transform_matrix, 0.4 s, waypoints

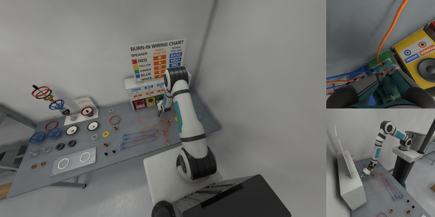R 690 -48 43, 69 -2 -72, 72 -2 69, 32, tips 0 36 63, -15 13 82, 12 14 146, -12 14 146, 14 2 78. Base. Camera 13 162 918, 57 -20 -80, -33 -94 0
matrix: 0.031 0.719 0.694 0.690 1.000 -0.021 -0.023 -0.048 -0.002 0.695 -0.719 0.043; gripper: 0.032; thumb: 0.000 0.036 0.063; index: -0.015 0.013 0.082; middle: 0.012 0.014 0.146; ring: -0.012 0.014 0.146; little: 0.014 0.002 0.078
base: 0.000 0.000 0.000

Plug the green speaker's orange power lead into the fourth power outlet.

matrix: 0.022 0.720 0.693 0.691 1.000 -0.015 -0.016 -0.048 -0.001 0.693 -0.721 0.043; gripper: 0.045; thumb: 0.000 0.033 0.091; index: 0.006 -0.002 0.024; middle: 0.017 0.023 0.147; ring: -0.017 0.023 0.147; little: -0.005 0.005 0.020
